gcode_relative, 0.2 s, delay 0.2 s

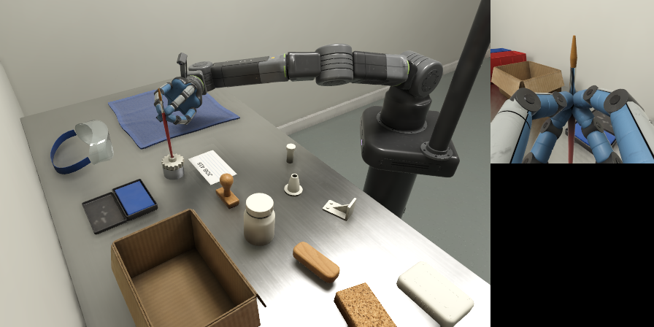R 650 475 171, 4 100 8, 71 2 -70, 3, tips 0 -9 145, 11 1 145, 2 10 145, -10 -2 145. Camera 314 1161 596, 17 -77 -61, -98 -21 -1

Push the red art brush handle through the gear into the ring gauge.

G91 G1 X0.0 Y0.0 Z0.0 A0.0 B0.0 C0.0 S0.0
